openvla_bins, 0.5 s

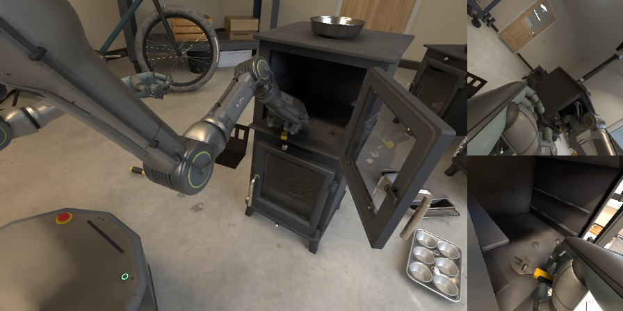R 172 -90 836, 3 59 81, 99 10 -12, 20, tips 20 29 128, 21 81 130, 7 52 88, -12 50 75, -26 48 69. L -228 -227 836, 81 37 -46, -59 46 -67, 19, tips 20 -30 128, 20 -82 130, 7 -51 88, -12 -48 78, -26 -47 71. Camera 921, 3 -81 -59

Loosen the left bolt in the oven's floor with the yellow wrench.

126 133 119 131 129 128 44 128 129 128 128 128 128 128 128 128 128 127 130 128 127 129 128 128 128 128 128 128 44 128 128 128 128 128 128 128 128 128 128 128 128 128 128 128
